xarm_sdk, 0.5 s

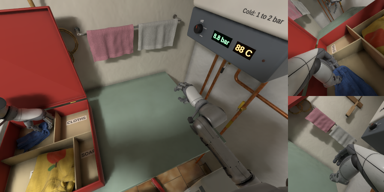R 607 -311 121, 70 13 -70, 69 14 71, 36, tips 14 25 134, 25 77 136, 7 77 135, -11 77 132. L 590 418 37, -1 3 -100, -36 93 4, 25, tips 15 -30 134, 25 -71 135, 6 -72 135, -11 -71 132. Base. Head -12 46. Camera 133 -15 649, 68 -14 -72, -20 -98 0
right.set_servo_cartesian([606.5, -310.9, 121.5, 134.8, 0.4, 101.1])
right.set_gripper_position(291)
right.move_thumb(14.3, 24.9, 134.4)
right.move_index(24.9, 76.7, 135.6)
right.move_middle(6.7, 76.6, 135.2)
right.move_ring(-11.4, 76.8, 131.6)
left.set_servo_cartesian([590.3, 417.6, 37.4, 178.0, -0.1, -158.6])
left.set_gripper_position(207)
left.move_thumb(15.1, -30.0, 134.4)
left.move_index(25.0, -70.5, 135.5)
left.move_middle(6.3, -72.3, 135.0)
left.move_ring(-11.2, -71.2, 131.6)
base.move(0.0, 0.0, 0.0)
head.move(-11.6, 45.9)

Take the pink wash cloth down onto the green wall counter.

right.set_servo_cartesian([606.7, -310.6, 121.4, 134.8, 0.3, 101.1])
right.set_gripper_position(292)
right.move_thumb(14.3, 24.8, 134.4)
right.move_index(24.9, 76.5, 135.6)
right.move_middle(6.7, 76.7, 135.2)
left.set_servo_cartesian([583.5, 417.9, 90.9, 179.0, 0.0, -156.0])
left.set_gripper_position(291)
left.move_thumb(14.0, -24.8, 134.4)
left.move_index(24.9, -76.5, 135.5)
left.move_middle(6.4, -77.2, 135.1)
left.move_ring(-11.1, -76.9, 131.5)
base.move(-0.2, 0.0, 0.0)
